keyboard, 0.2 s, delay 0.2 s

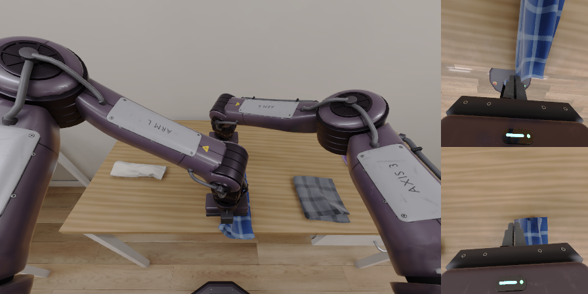R 12 528 510, 0 93 36, 100 0 1, 3. L 16 528 206, 0 100 0, 100 0 1, 2. Base. Head 0 45. Camera 1443, 0 71 70, 100 0 0

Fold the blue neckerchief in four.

R> d31 r30 w1 L> d31 r30 z2
